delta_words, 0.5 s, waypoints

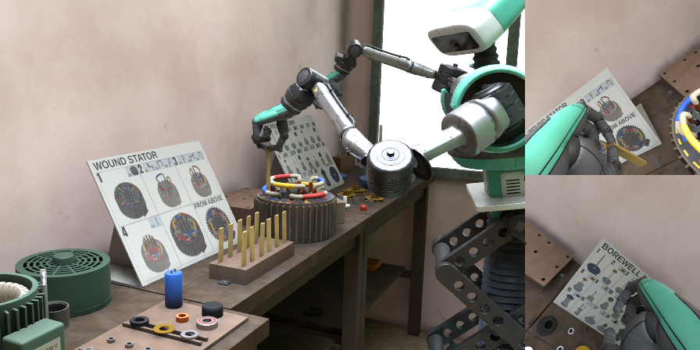R 224 185 2185, 11 99 -5, -88 12 46, 12, tips 18 28 107, 17 67 107, 7 43 74, -10 40 65, -22 39 59. L 13 245 1620, -10 99 4, 91 11 -41, 0, tips 18 -37 106, 19 -52 108, 7 -45 64, -10 -42 57, -22 -41 52. Base. Camera 1250, 0 18 98, 100 -1 0

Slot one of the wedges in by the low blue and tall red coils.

R right 1 tipaway 0 open 1t500500500i500500500m500500500r500500500l500500500 L right 35 away 157 tipnear 1 ccw 17t500496498i500503498m500500500r500501501l500500500
